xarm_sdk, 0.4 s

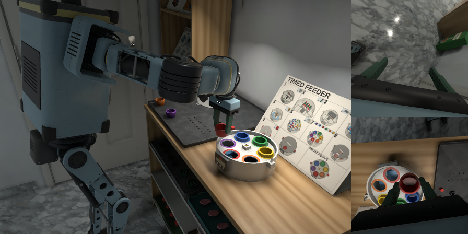R 342 -494 948, -1 -1 -100, 11 99 -1, 53. L -17 321 458, -62 17 -76, -26 87 41, 110. Base. Camera -340 -1046 1454, 56 68 -47, 77 -64 -1
right.set_servo_cartesian([341.5, -494.1, 948.2, -179.3, -0.6, 173.6])
right.set_gripper_position(406)
left.set_servo_cartesian([-16.8, 320.7, 458.1, 151.8, -30.0, -148.2])
left.set_gripper_position(850)
base.move(0.0, 0.0, 0.0)

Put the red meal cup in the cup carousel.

right.set_servo_cartesian([330.9, -560.2, 928.5, -179.0, -0.6, 169.6])
right.set_gripper_position(360)
left.set_servo_cartesian([-16.8, 320.9, 457.9, 151.8, -30.0, -148.2])
base.move(0.0, -0.1, 0.0)
